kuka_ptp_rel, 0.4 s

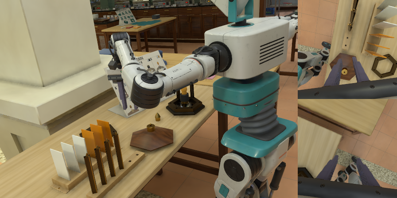R joints 87 85 -83 128 -87 94 101, 330 -360 973, 0 0 -100, -85 -53 0, 62. L joints 95 102 -73 126 103 -108 -26, 266 442 1052, 0 -1 -100, 78 62 0, 34. Torso joints 386. Base. Camera -614 1001 1502, 74 -55 -38, -63 -77 -11

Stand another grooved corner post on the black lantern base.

R: PTP_REL {A1 -1.05, A2 -0.08, A3 1.34, A4 -0.09, A5 0.11, A6 0.31, A7 -0.01}
L: PTP_REL {A1 -14.57, A2 14.02, A3 6.33, A4 -9.07, A5 -1.56, A6 7.39, A7 -40.78}
SET_torso({t1 -1.3})
